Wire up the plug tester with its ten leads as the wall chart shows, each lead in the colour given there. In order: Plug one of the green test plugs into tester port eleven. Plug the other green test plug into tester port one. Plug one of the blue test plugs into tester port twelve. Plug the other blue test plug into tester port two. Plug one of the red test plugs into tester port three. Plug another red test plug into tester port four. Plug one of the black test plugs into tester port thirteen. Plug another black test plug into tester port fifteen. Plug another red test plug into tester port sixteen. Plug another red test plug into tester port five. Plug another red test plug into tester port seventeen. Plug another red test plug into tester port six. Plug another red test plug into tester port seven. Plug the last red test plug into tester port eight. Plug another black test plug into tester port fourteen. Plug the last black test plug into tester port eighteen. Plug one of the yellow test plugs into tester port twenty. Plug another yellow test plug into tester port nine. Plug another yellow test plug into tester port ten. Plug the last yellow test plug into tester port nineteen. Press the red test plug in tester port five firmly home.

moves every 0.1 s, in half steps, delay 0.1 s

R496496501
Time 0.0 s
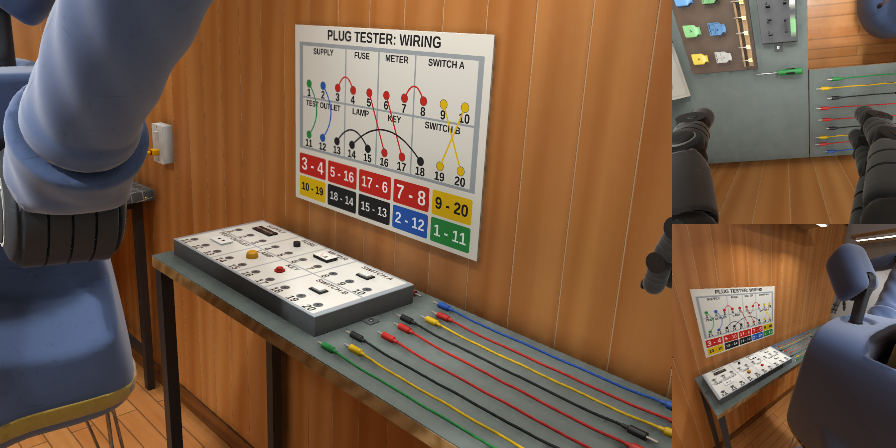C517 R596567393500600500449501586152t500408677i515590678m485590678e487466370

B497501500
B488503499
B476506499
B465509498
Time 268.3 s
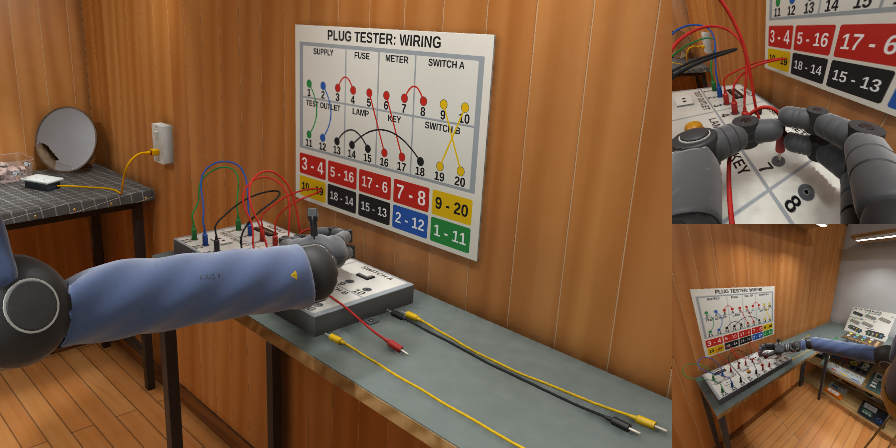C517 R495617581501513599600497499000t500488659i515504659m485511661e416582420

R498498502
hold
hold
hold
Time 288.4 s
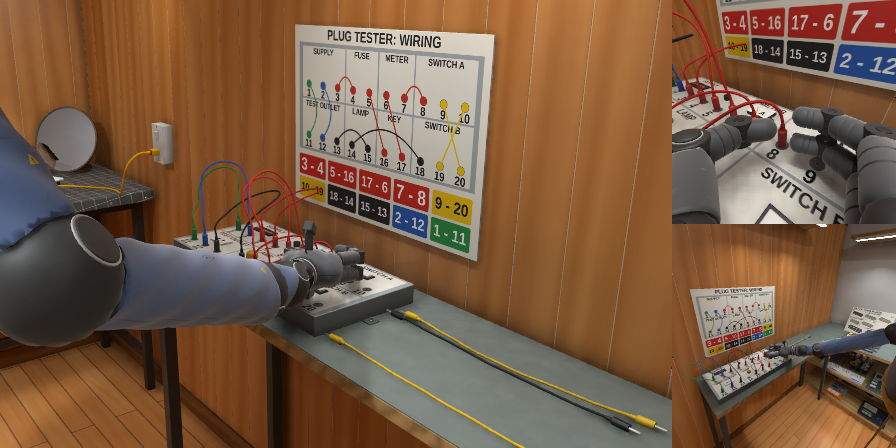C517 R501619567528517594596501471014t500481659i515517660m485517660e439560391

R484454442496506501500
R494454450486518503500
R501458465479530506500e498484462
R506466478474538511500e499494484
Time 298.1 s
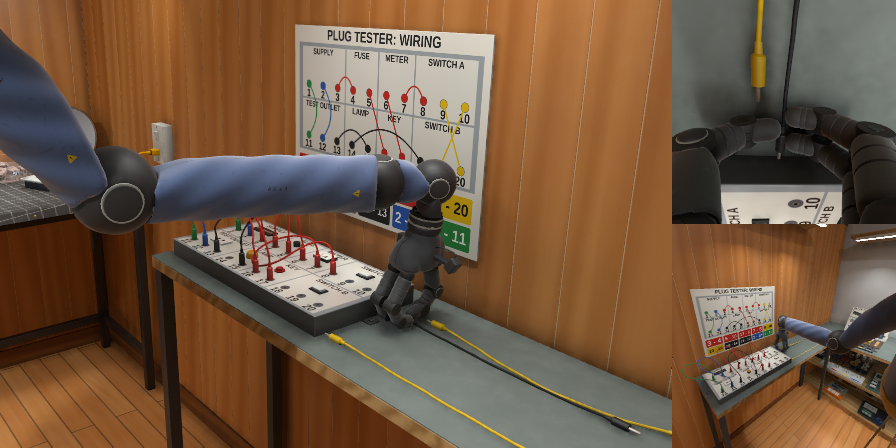C517 R534640540486599506425493434004t500485658i515509659m485513660e426565480

Ri500496501
Ri500496501
Rt500501500i500501501m500499500
Rt500503499i500501500m500498499
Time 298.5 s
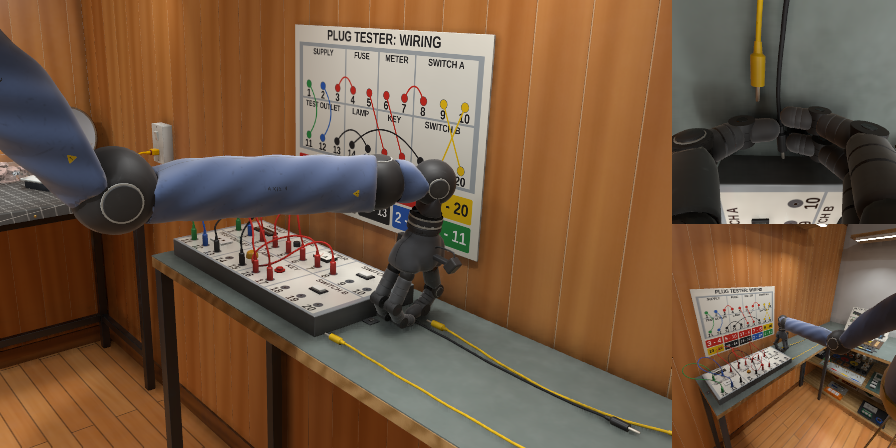C517 R534640540486599506425493434003t500484658i515505659m485513660e426565480

Rt500504499i500500499m500497499
Ri500499500
hold
Rm500497499
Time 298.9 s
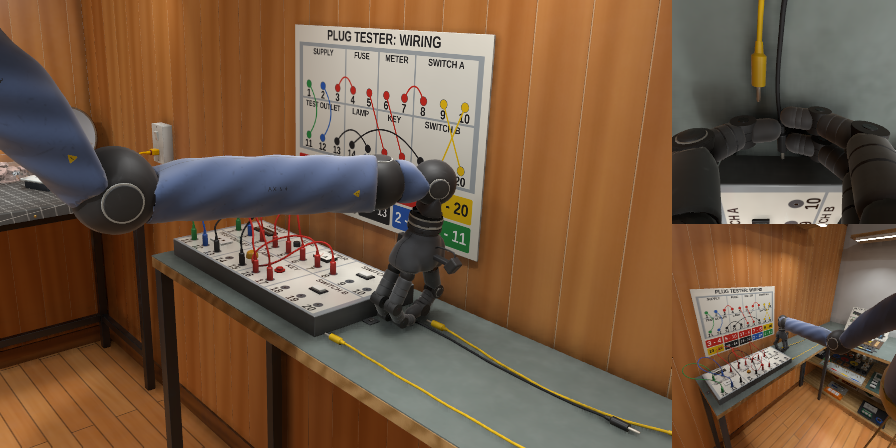C517 R534640540486599506425493434001t500486658i515506659m485513660e426565480

R496496501
R496488501
R496474501
R498456500
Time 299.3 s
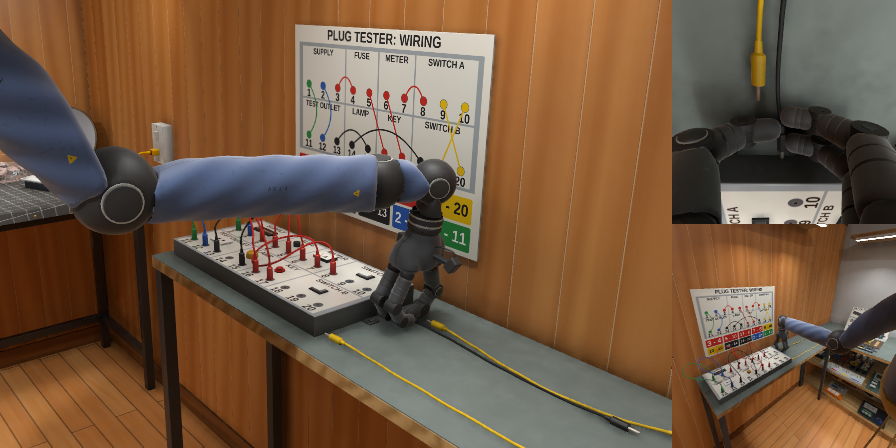C517 R534638540486599506425493434001t500485659i515506659m485512660e426565480

R498450500i500499500
R498454500
R496468501
hold
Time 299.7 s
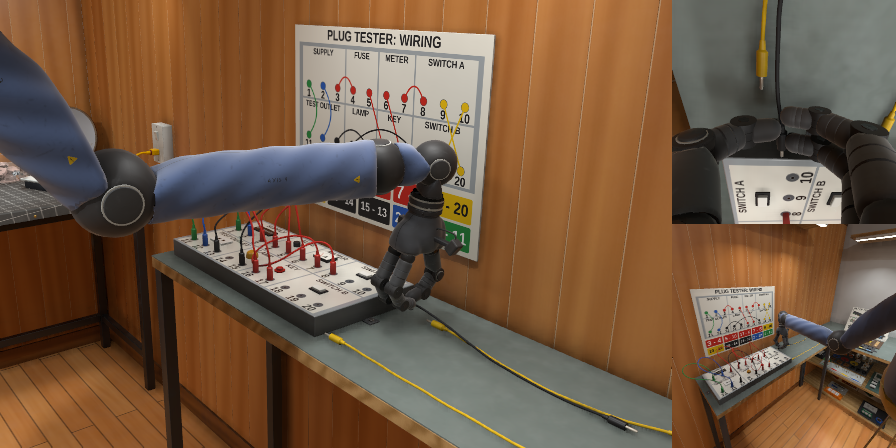C517 R534630540486599506425494434001t500485659i515506660m485512660e426565479

R498494500
hold
hold
hold
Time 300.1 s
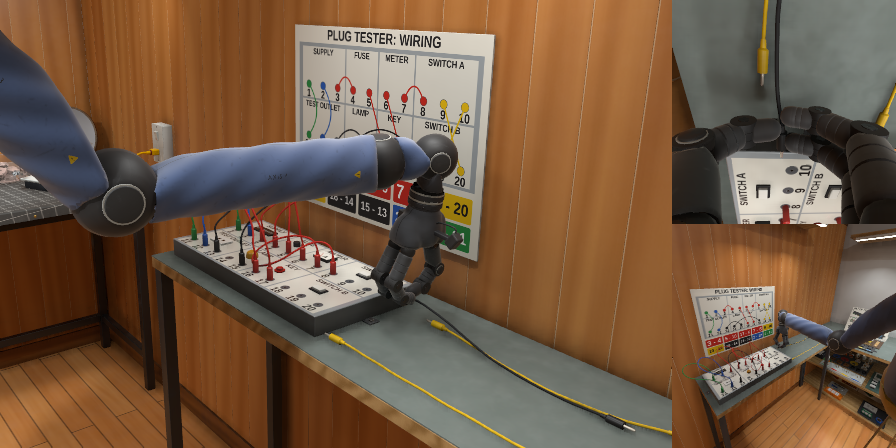C517 R534629541485599506425493434001t500485659i515506660m485512660e426565479

R493476506
R488452513500498498500t500503498i500498499m500497499
R476430523500478490500
R464422532500458480500t500504498
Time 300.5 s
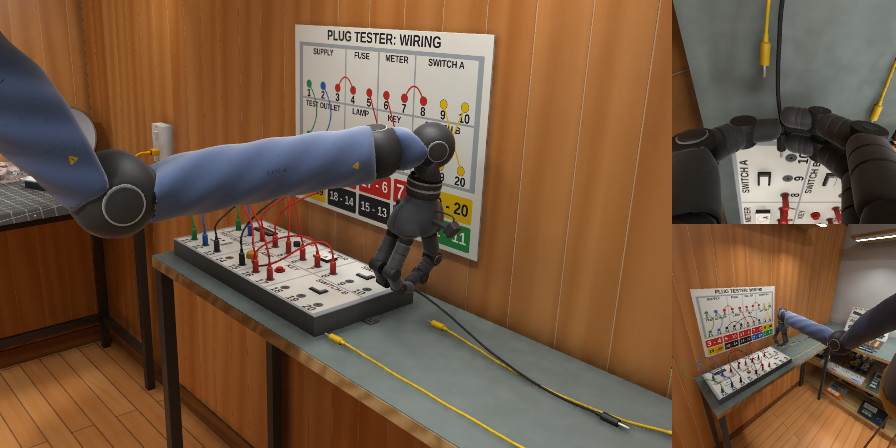C517 R532621543488599506429496430001t500485659i515506660m485512660e425567478

R453418540500446471500i500497498m500496498
R446422546502442467500t500505497
R442428546503442465500t500506497i500496498m500495498
R444434546503446463500i500496498
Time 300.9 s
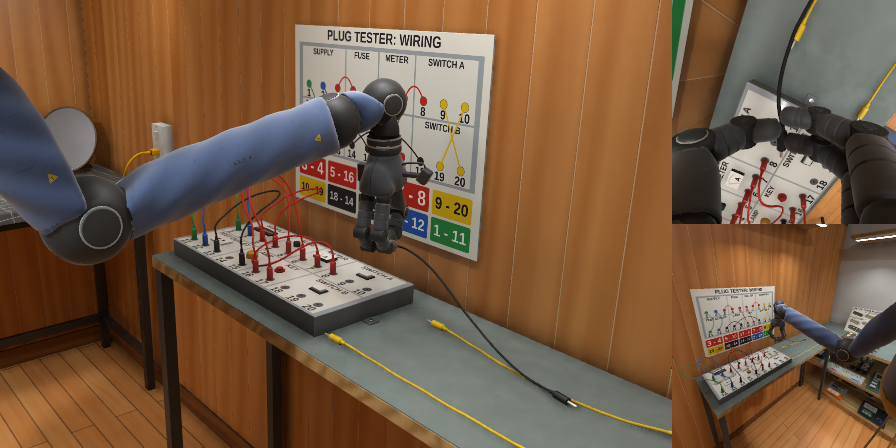C517 R522605552510599506463509408000t500486659i515505659m485512660e416575470

R444436544504450460500t500507496
R444440544508452458500i500496498m500494497
R443444540512456457500
R440446539516460456500
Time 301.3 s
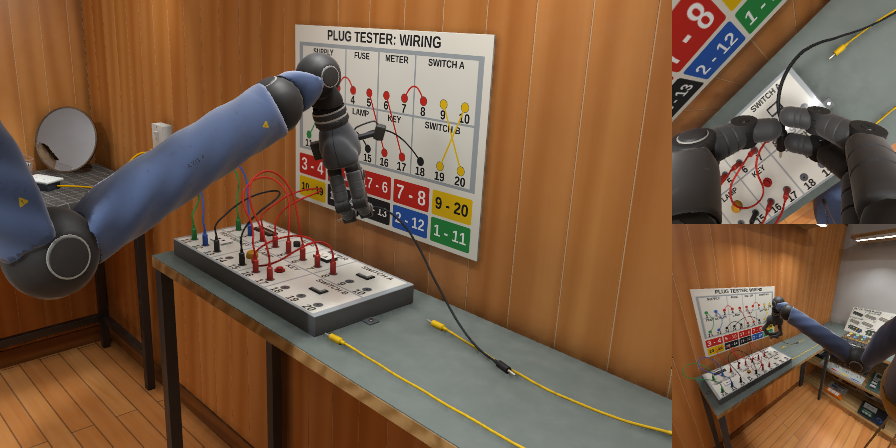C517 R511593560535592518500519402000t500486659i515505659m485512660e408583458

R437450539518464456500
R434454538520468455500e468528411
R432456538524470456500e490516390
R428460537526472456500e509504382
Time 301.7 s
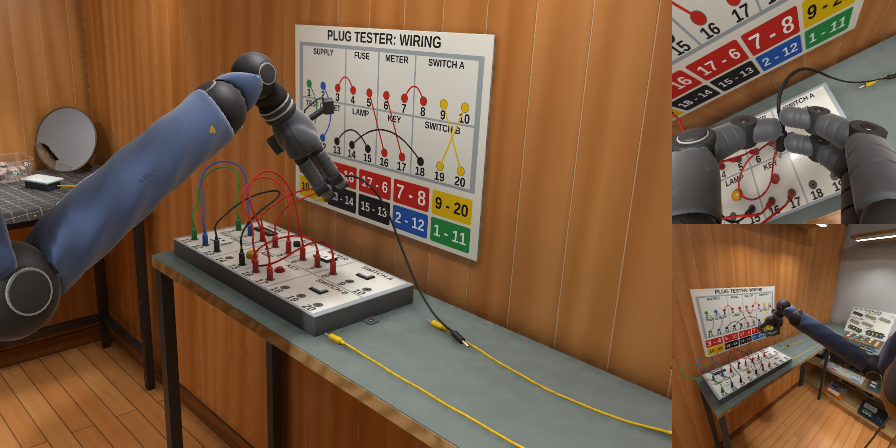C517 R497582570557571542533527410000t500486659i515505659m485511660e405587438

R422464538528474458500e498502398
R416466539530478457500e486504419
R409468543532480457500e478506433
R402472540532484457500e469510447
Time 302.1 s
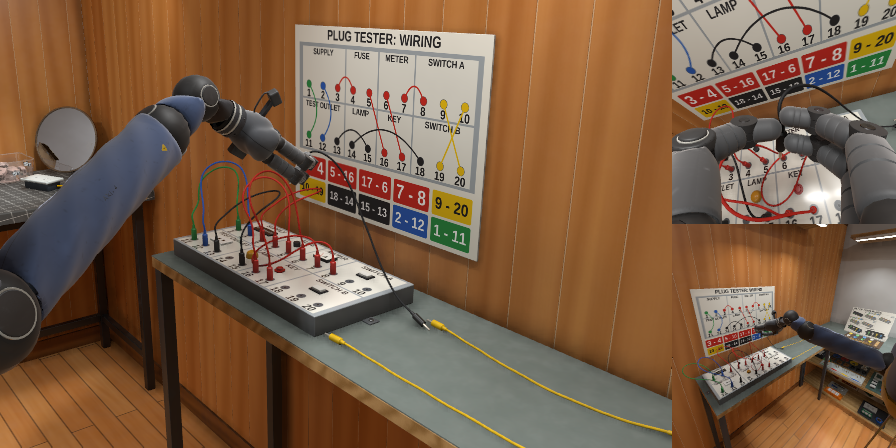C517 R480575578566541563555531422000t500486659i515505659m485511660e405587420

R396476539531486459500e455516468
R391482538527488462500e445518482
R389492535520490467500e444518495
R388506531509492476500e445518501
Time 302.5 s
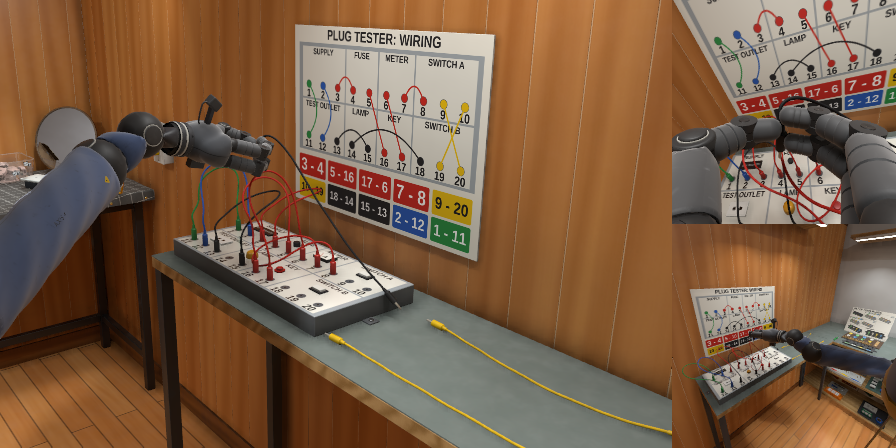C517 R461571585567517572567529432000t500486659i515505659m485511660e394590417

R394530519501494484500e444516497
R403554505495496487500t500506496m500495498e443514489
R424580489491500487500t500506497i500497499m500496499e445512479
R447596478489504488500t500504498i500498500m500497500e449510480
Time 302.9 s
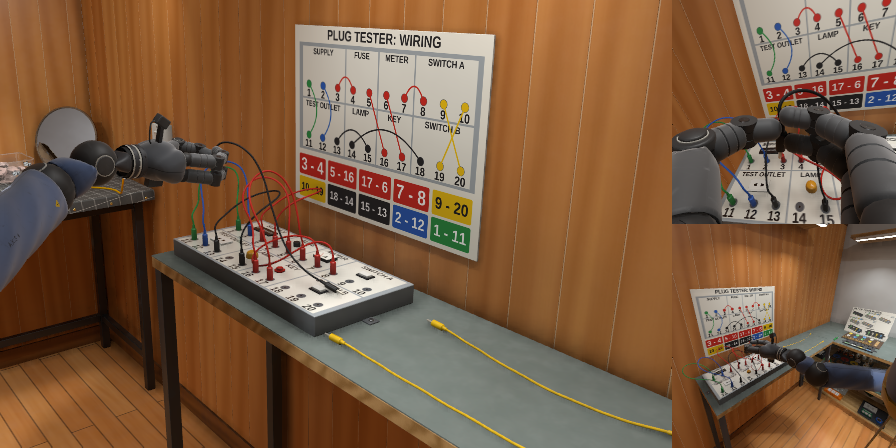C517 R442582587566512574571520433000t500486659i515505660m485511660e382594415

R460606475487510486500i500498499m500497499e451508488
R469608480487512486500e450510504
R489608498485516487500e454512534
R514604518485516487500e467510558
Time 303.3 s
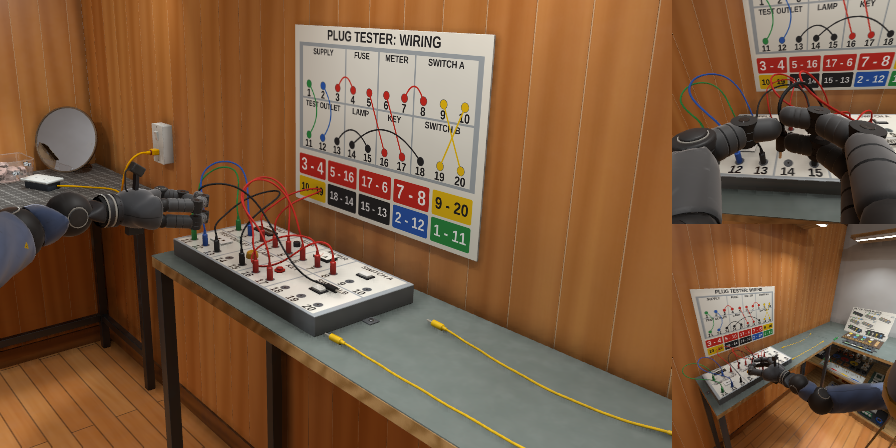C517 R436605583573512567567507426000t500486660i515505660m485511660e372596416

R538574537490512492500e493504569
R554544546495506497500t500505497i500497499m500496499e517500562
R549518541t500506496i500497498m500496498e524498548
R537506529i500496498m500495498e521498533
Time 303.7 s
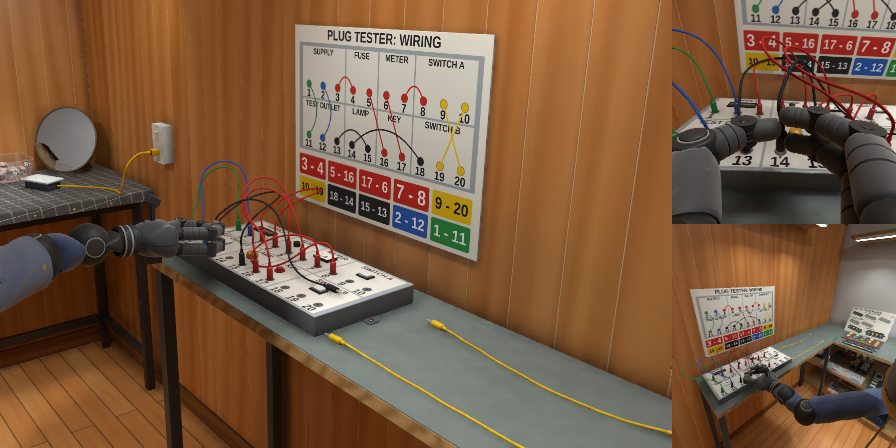C517 R446616591577511563563501422000t500486660i515505660m485511660e373596428

R517500515t500507496
Rt500505497i500497498m500496498
Ri500498499m500497499
R496496501498500500500
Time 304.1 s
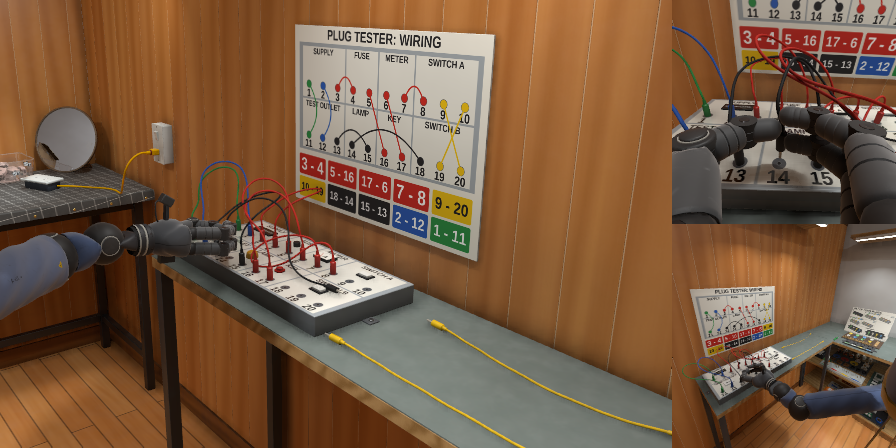C517 R449617593577512563563501422000t500486660i515505660m485511660e375596430

hold
hold
R496502501498500500500
R496504501495500503500
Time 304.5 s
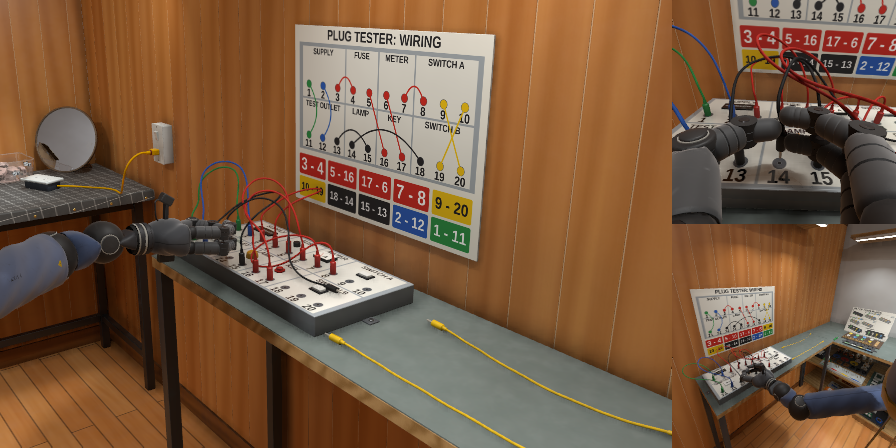C517 R449617593577513563563500422000t500486660i515505660m485511660e375596430

R495504503493500504500
R496502503495500503500
R498504502
R501506504498500500500
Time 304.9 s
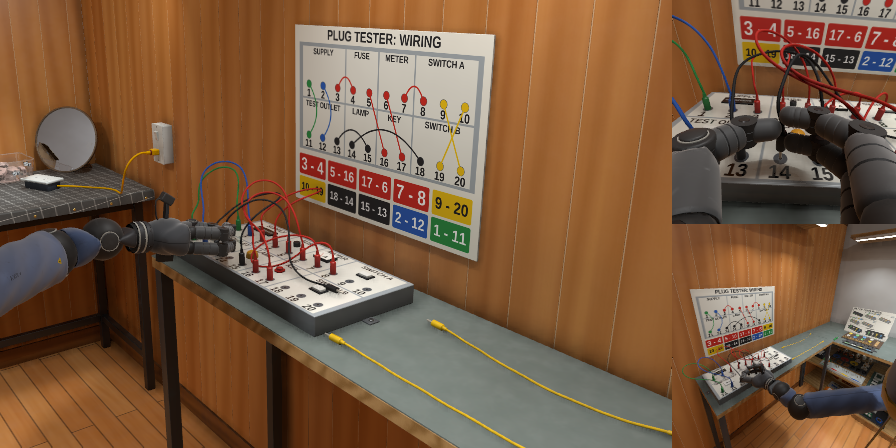C517 R448618593577517562563499422000t500486660i515505660m485511660e374596431

R503506505
R503504504
R500504502
R498506500
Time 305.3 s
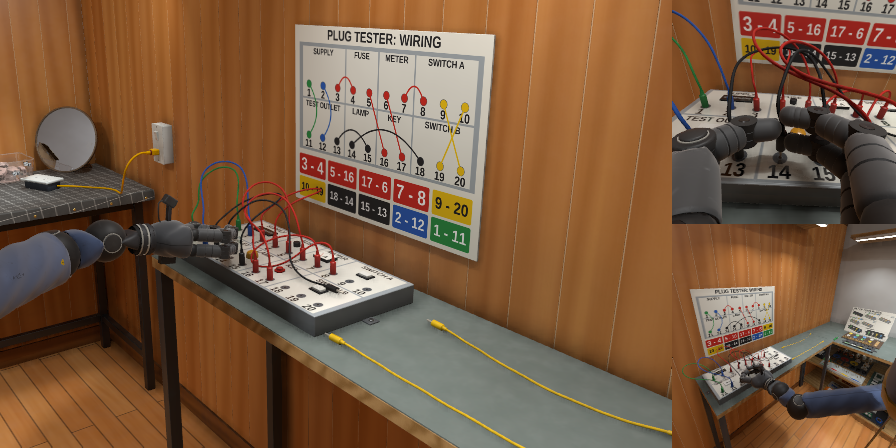C517 R449620594577517562563498422000t500486660i515505660m485511660e374596432

R496506501
R496506501
hold
Ri500497498m500496498
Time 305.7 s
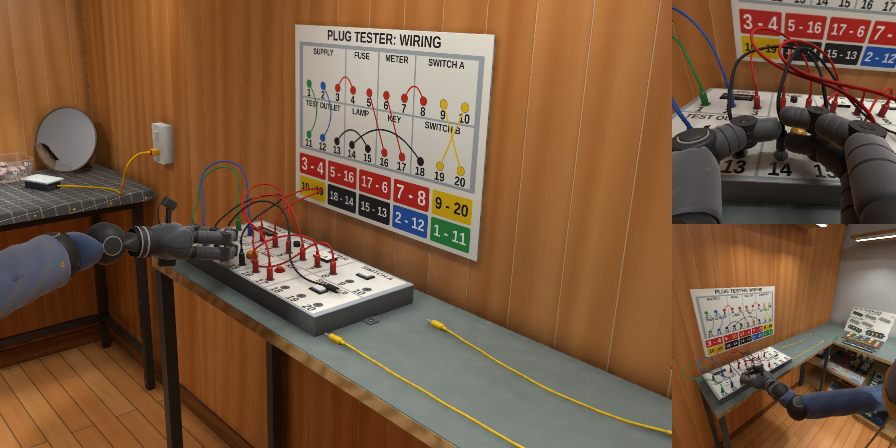C517 R449621594577517562563498422000t500486660i515505660m485511660e374596432

Rt500506497i500496498m500495498
Rt500507496
Rt500508495i500495497m500493497
R498506500t500512493i500492495m500491495
R496510501m500490495
R496512499t500512492i500492495
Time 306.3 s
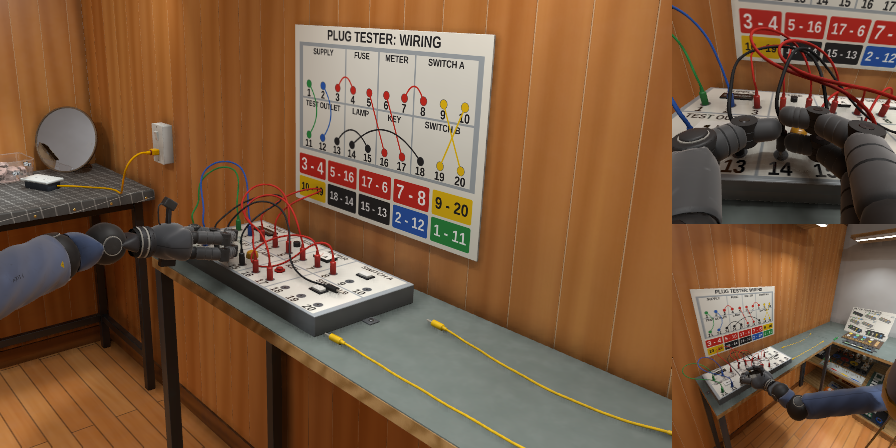C517 R449622594577517562563498422000t500486660i515504660m485511660e374596432

R496510501t500512492m500489495
R496514501i500492495e508498498
R496516501e508498498
R498518500e502500500
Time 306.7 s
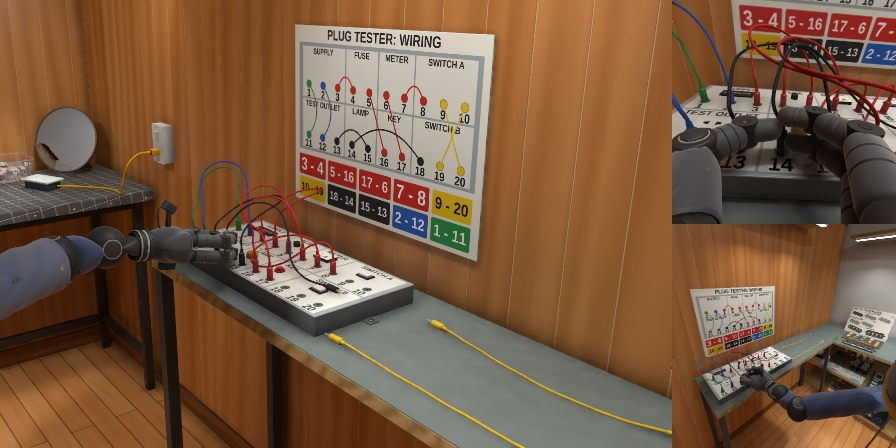C517 R449623594577516562563498422000t500487660i515503660m485512661e375596432

R496520501
hold
hold
R496506501
